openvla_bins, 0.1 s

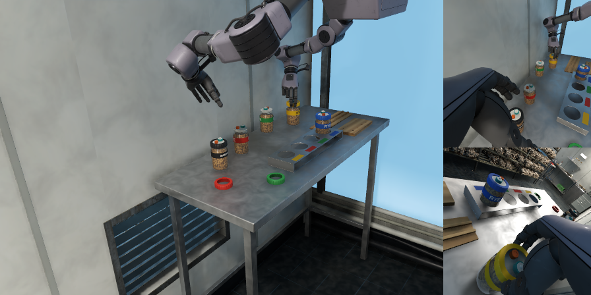R 353 -224 1909, 7 92 39, -20 40 -90, 57, tips 14 11 124, 24 83 125, 5 84 125, -11 40 60, -27 37 55. L -15 -163 1309, 55 73 42, 16 40 -90, 86, tips 16 3 124, 25 -97 126, 5 -97 126, -15 -97 122, -38 -96 106. Base. Camera 687, -7 -92 -39

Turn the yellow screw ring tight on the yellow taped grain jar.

129 130 128 128 128 128 114 128 128 128 128 128 128 128 128 128 128 129 127 128 129 127 128 128 128 128 128 128 229 128 128 128 128 128 128 128 128 128 128 128 128 128 128 128 128 128 128
